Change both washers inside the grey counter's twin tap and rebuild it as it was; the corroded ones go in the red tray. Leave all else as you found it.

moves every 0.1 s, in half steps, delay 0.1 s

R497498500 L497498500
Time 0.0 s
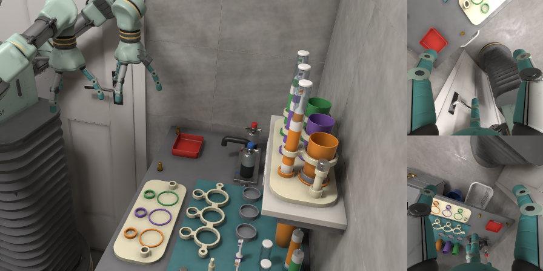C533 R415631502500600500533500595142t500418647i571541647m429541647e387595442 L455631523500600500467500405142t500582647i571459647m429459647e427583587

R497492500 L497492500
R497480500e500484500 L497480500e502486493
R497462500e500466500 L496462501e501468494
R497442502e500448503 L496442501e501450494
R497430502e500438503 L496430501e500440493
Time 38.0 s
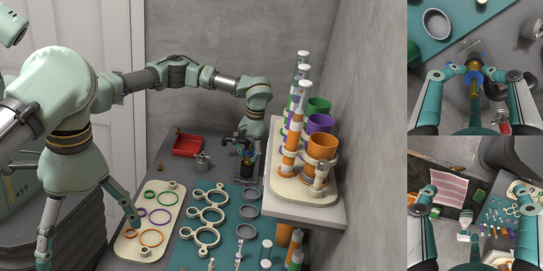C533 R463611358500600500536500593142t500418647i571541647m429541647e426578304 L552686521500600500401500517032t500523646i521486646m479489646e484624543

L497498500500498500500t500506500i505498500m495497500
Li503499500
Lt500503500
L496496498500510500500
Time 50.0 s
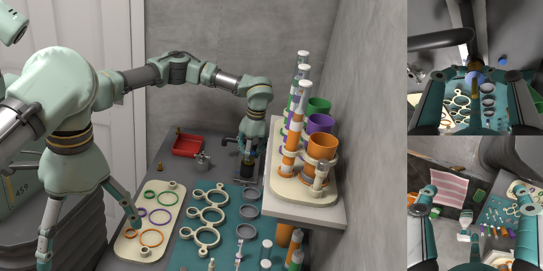C533 R464611358500600500536500593142t500418647i571541647m429541647e426577304 L553686520500600500598500519027t500521646i518487646m481491646e485621543

L494492502500346500500e505502496
L492492503500346500500
L491490501500346500500
L491490501500346500500i474517483m526511485
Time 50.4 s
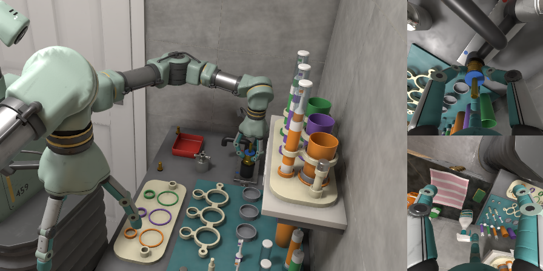C533 R464611358500600500536500593142t500418647i571541647m429541647e426577304 L553686520500600500554500584027t500521646i518487646m481491646e485621543

L493490500500346500500
L494494499501354502500
L494494499500370503500
L494494499500398503500
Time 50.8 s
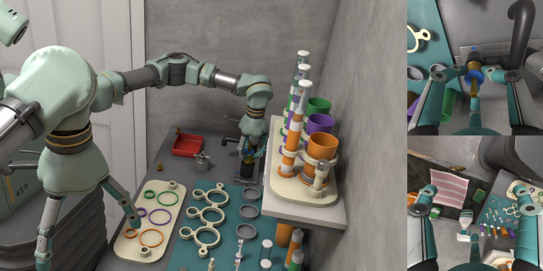C533 R463611358500600500536500593142t500418647i571541647m429541647e426577304 L552685521500600500468500595027t500520646i518487646m482490646e484622543

L494494499500434500500
L494496499
hold
Lt500480490m526510485
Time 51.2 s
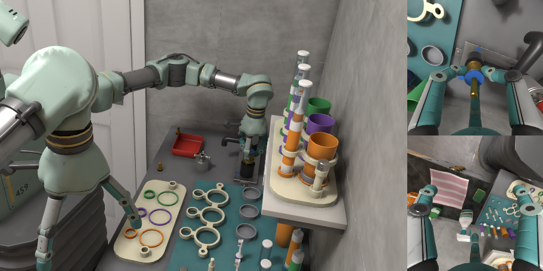C533 R464611358500600500536500593142t500418647i571541647m429541647e426577304 L552685521500600500436500577027t500520646i518487646m482490646e485623543

hold
hold
L496478498
L494456499
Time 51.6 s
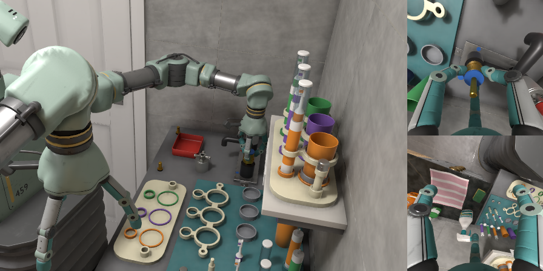C533 R463611358500600500536500593142t500418647i571541647m429541647e426577304 L552685521500600500435500576027t500520646i519487647m482489646e484623543

L492432499
L483418500t500483492i476516485m522509488
L455432510t500486494i480513489m518506492
L427458519t500484493i477514487m520508490
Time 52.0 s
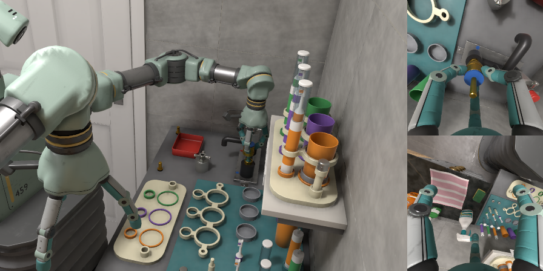C533 R463611358500600500536500593142t500418647i571541647m429541647e426577304 L551676521500600500435500576027t500520646i519487647m482489646e484621543

L407506528t500482491i473516483m522509487
L404548528t500480490i471517481m525511486
L414586525
L431606518i472517482
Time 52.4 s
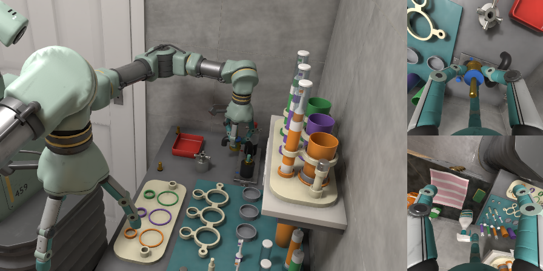C533 R463611358500600500536500593142t500418647i571541647m429541647e426577304 L538677525500600500436500576027t500520646i519487647m483489645e474620551

L452616513
L469612505
L482594503
L490568500t500485493i478513487m519508490
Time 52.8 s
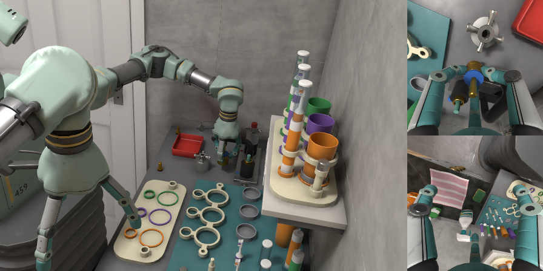C533 R463611358500600500536500593142t500418647i571541647m429541647e426577304 L531695527500600500436500576027t500520646i519487647m483489645e468622555

L494540499t500495498i492505497m507503498
Lt500501500i501500500m499500500
Lt500502500i501499500m498499500
L497498500t500503500i502499500m497499500
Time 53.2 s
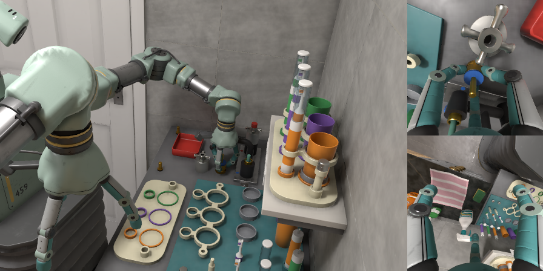C533 R463611358500600500536500593142t500418647i571541647m429541647e426577304 L531702527500600500436500576030t500522646i521486647m481488646e468623555

Lt500504500i503498500m497498500
Lt500507500i506498499m494497500
Li504499499
hold
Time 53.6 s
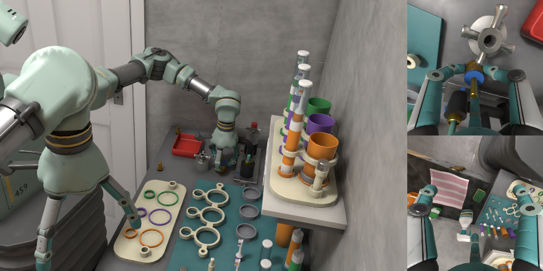C533 R463611358500600500536500593142t500418647i571541647m429541647e426577304 L531702527500600500436500576040t500527646i525484647m477486646e468623555

L497492500t500502500
L497474500
L497450500
L499426498
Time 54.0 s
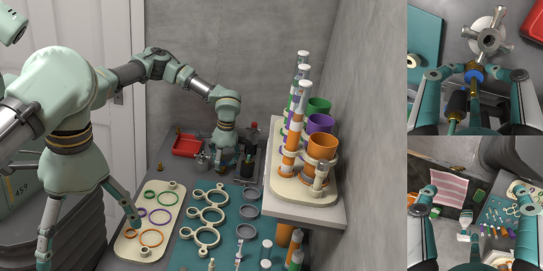C533 R463611358500600500536500593142t500418647i571541647m429541647e426577304 L531701527500600500436500576044t500530646i526484646m474485646e468623555

L502408496m499500500
L520390490
L545382484t500497500i497502500m503502500
Re501500502 L580398474t500490500i491506500m509505500e576490452
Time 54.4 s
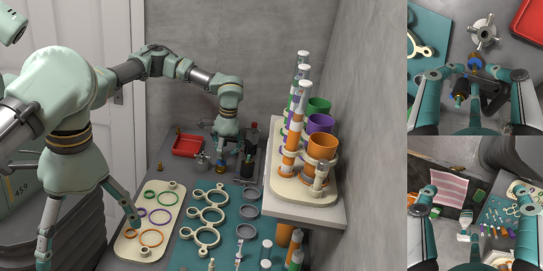C533 R463611358500600500536500593142t500418647i571541647m429541647e426577304 L532687527500600500436500576045t500530646i526484646m474485646e467621555

L604428463t500495499i494504498m506504498
L604470463t500499500i499501500m501501500
L585500470t500499500i499501500m501501500
L551512482t500490497i489506496m511506496
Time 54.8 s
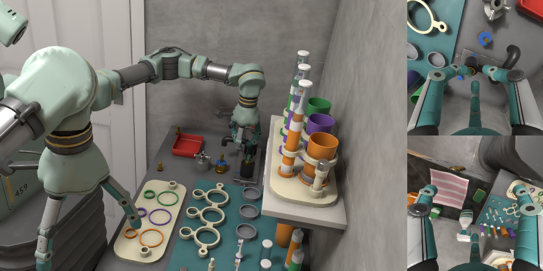C533 R464611358500600500536500593142t500418647i571541647m429541647e426577304 L547677522500600500436500576032t500525646i521488646m479488645e479620548

Lt500498501i499501501m501500501
Lt500499500i499501500m501500500
Lt500494498i492505497m508505497
Lt500499501i500500501m500500501
